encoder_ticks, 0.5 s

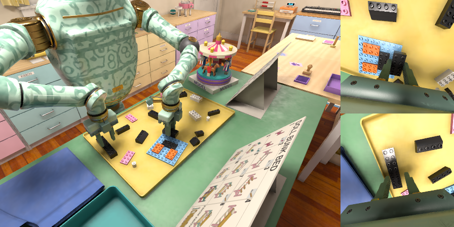R joints 99 45 -126 129 86 -73 114, 337 -193 57, 0 1 -100, 6 100 1, 39. L joints 78 12 -90 81 102 -100 -66, 485 22 58, -2 0 -100, -24 97 0, 31. Torso joints 304. Base. Camera 883 -386 598, -55 56 -62, 72 69 -1
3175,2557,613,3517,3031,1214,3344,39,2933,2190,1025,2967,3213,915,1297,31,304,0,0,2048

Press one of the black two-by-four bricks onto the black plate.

3127,2587,635,3520,3006,1191,3344,39,2926,2097,1042,2810,3196,933,1224,21,305,0,0,2048
